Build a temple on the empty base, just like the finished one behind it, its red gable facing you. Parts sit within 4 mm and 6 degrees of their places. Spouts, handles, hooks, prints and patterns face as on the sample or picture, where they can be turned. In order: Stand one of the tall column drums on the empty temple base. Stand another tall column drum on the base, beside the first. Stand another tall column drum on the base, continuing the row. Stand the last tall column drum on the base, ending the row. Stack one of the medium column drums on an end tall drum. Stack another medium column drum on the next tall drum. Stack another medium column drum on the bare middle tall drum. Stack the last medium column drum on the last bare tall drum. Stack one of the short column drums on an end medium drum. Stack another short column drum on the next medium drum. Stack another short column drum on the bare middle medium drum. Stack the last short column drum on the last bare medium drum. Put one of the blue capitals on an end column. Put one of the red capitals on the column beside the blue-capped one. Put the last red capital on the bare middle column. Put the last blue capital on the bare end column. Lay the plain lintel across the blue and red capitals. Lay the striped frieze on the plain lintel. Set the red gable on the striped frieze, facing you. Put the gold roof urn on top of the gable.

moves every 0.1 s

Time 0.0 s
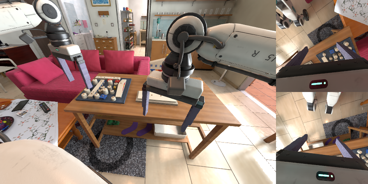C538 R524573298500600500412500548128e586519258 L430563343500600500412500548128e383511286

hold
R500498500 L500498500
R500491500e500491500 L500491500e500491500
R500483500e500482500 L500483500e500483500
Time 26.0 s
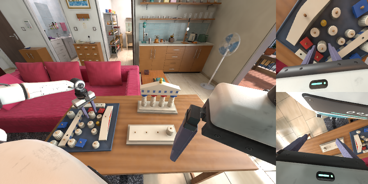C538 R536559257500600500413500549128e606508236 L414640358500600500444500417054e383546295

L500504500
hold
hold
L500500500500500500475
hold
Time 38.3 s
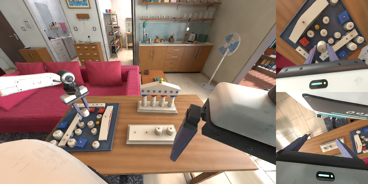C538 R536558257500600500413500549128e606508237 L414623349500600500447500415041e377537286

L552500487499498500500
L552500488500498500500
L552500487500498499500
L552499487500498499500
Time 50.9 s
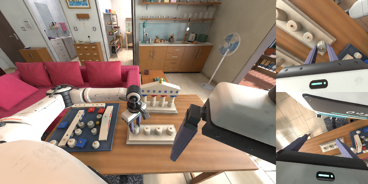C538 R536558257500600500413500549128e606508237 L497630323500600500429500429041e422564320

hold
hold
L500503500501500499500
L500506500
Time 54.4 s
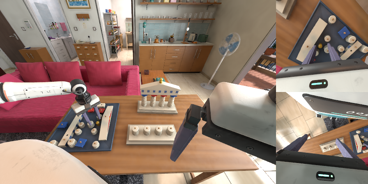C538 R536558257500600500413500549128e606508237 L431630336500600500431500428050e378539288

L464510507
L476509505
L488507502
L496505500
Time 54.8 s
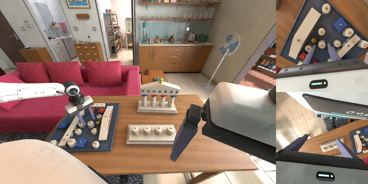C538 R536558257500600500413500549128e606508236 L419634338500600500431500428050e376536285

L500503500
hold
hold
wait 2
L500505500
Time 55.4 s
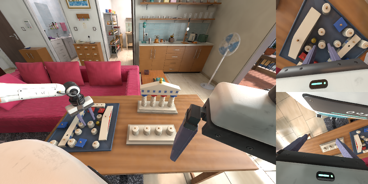C538 R536558257500600500413500549128e606508237 L419634339500600500431500428050e376536285

L500511500500499500500
L500517500
L500520500
L501516500
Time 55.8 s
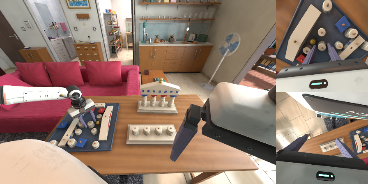C538 R536558257500600500413500549128e606508237 L420641339500600500432500427050e378538287

L500509500
L500504500
hold
hold
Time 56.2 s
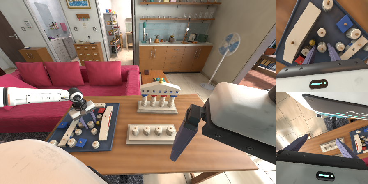C538 R536558257500600500413500549128e606508237 L419644339500600500432500427050e378539288

L500500500500500500474
hold
hold
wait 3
L500499500
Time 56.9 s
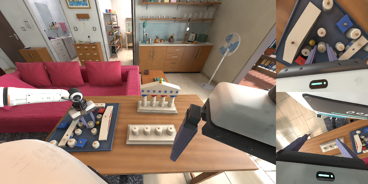C538 R536558257500600500413500549128e606508237 L419644339500600500432500427038e378539288

L500494500
L500487500
L500476500
L501466501
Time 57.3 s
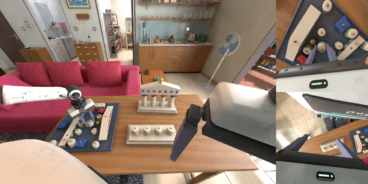C538 R536558257500600500413500549128e606508236 L419638339500600501432500427038e377537286

L508463499
L516466498
L530473496
L542480496
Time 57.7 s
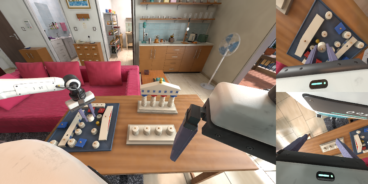C538 R536558257500600500413500549128e606508237 L425624338500600501432500427038e377536285

L548488495
L551493494
L553497494e523522532
L553499494
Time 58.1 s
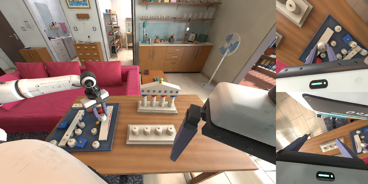C538 R536558257500600500413500549128e606508237 L449619335499600500432500427038e385546298

L553499494500501499500
L553499493
L553499494
L552499495
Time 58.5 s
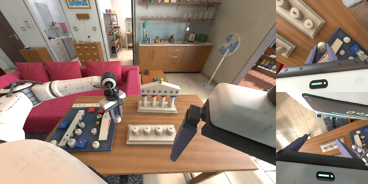C538 R536559257500600500413500549128e606508237 L473619333500600500431500427038e401555311

L552499494500501500500
L552499494
L553499493500501499500e549507518
L553499494
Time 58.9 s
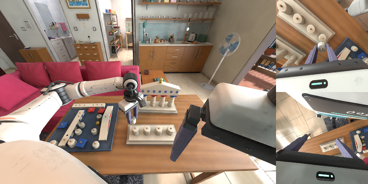C538 R536559257500600500413500549128e606508237 L496619330500600500430500428038e422561321

L552499494
L552499494
L552499494500501499500
L552499494
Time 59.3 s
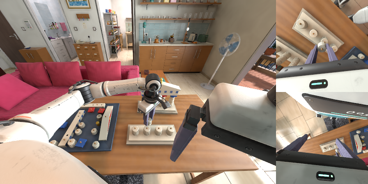C538 R536559257500600500413500549128e606508237 L519618327500600499430499429038e445562324

L553498494
L552499494
L548501494501501500500
L543503495
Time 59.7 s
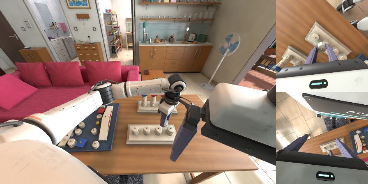C538 R536559257500600500413500549128e606508237 L541618324499600499429499429038e467561321

L531506497
L518509498
L507508500
L501506501500500499500
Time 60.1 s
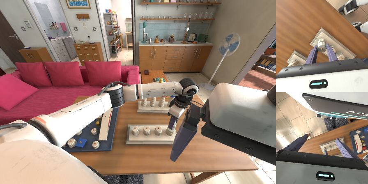C538 R536559257500600500413500549128e606508237 L551621323499600500429500429038e476560318

hold
L500501500
hold
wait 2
L499503500
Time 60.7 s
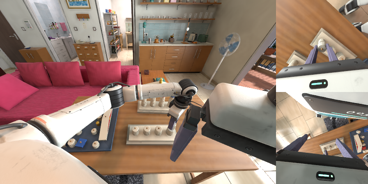C538 R536559257500600500413500549128e606508237 L551622323500600500429500429038e476561318

L499507499
L500508500
L500507500
L500507500
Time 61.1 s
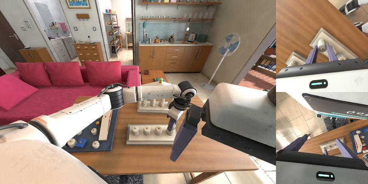C538 R536559257500600500413500549128e606508237 L551625323500600500429500429038e476562318

L500506500
hold
hold
L500501500500500500512
hold
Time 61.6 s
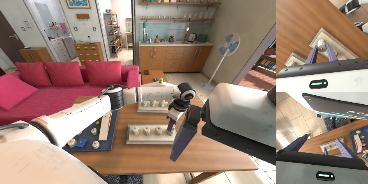C538 R536559257500600500413500549128e606508237 L551627323500600500429500429038e476563318

hold
hold
L500499500
L500494500
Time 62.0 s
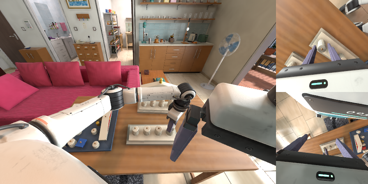C538 R536559257500600500413500549128e606508237 L551627323500600500429500430050e476563318

L500487500
L500478500
L497471501
L488473503
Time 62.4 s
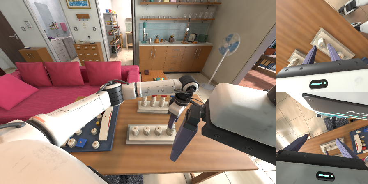C538 R536559257500600500413500549128e606508237 L549616324500600500429500429050e475559319

L477480506500499501496
L464490509500498500500
L454498511499496500500e456506511
L450505512499494501500e453510507
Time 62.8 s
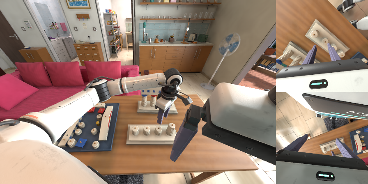C538 R536558257500600500413500549128e606508237 L533613328501600500432501426046e461558324

L450508512500492501500
L450509512500490501500
L450510512499489501500
L450510512499490501500
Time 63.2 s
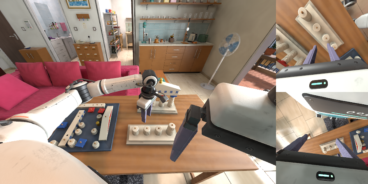C538 R536559257500600500413500549128e606508237 L510617333500600500444500417046e439561324

L450510512500490500500
L450509513500489500500
L450509513500489501500
L450509512500489501500
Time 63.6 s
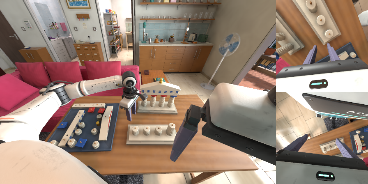C538 R536559257500600500413500549128e606508237 L488621339500600500459500409046e418561320

L450510512500489500500
L450510512500490500500
L450509512499490501500
L450509513500489501500
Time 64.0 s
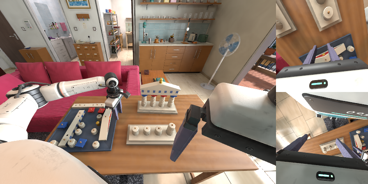C538 R536559257500600500413500549128e606508237 L466625344500600500474500403046e401557311

L450509513500489500500
L450509512500491500500
L451509512500492500500
L452509512500493500500
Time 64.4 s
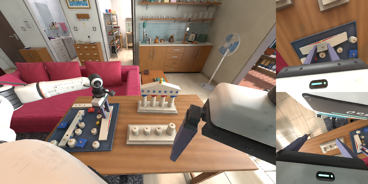C538 R536559257500600500413500549128e606508237 L444629349500600500488500401046e389551302

L455509511500496500500
L465509508500498501500
L477509506
L488508503
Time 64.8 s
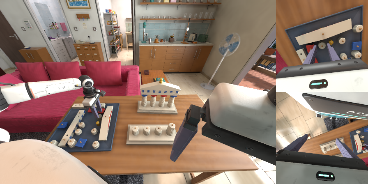C538 R536559257500600500413500549128e606508237 L430633353500600500491499400046e384547297

L496506501
hold
hold
hold
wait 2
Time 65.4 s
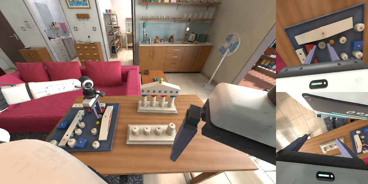C538 R536559257500600500413500549128e606508237 L430634353499600500491500400046e384548297

L501505500
L501511500501499500500
L500518499
L500520500500499499500
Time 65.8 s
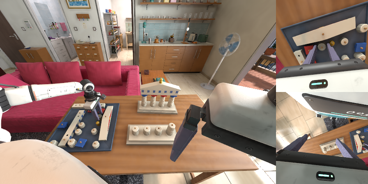C538 R536559257500600500413500549128e606508237 L430640353500600500492500400046e385549297

L500516500
L500510500
hold
hold
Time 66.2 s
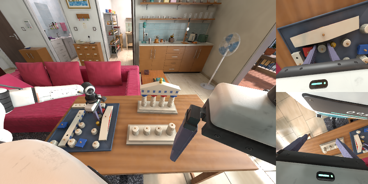C538 R536559257500600500413500549128e606508237 L430644353500600500492500400046e386551298

L499500500500500501479
hold
hold
hold
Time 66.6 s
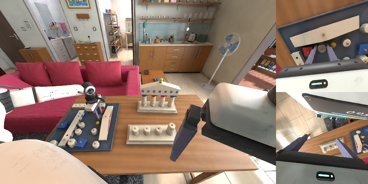C538 R536559257500600500413500549128e606508237 L430644353499600500492500400037e386551298

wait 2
L501499500
L501494500
L500487500
L500476500
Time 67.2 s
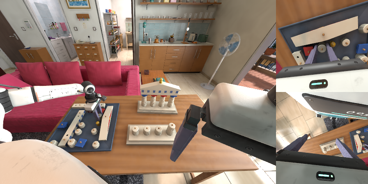C538 R536559257500600500413500549128e606508236 L430641353499600500492500400037e385550298

L501467499
L506464498
L515466496
L528472492
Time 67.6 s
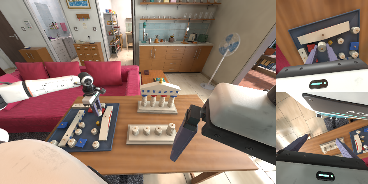C538 R536559257500600500413500549128e606508237 L433626352499600500492500400037e384546297

L539479489
L546487487
L550493486500501499500
L550497485500502499500e525512522
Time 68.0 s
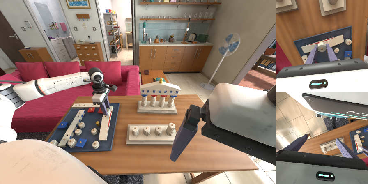C538 R536559257500600500413500549128e606508237 L453620346499600500492500400037e391552304

L550498486
L550499486500501500500
L550499485500502500500
L550499486500502499500
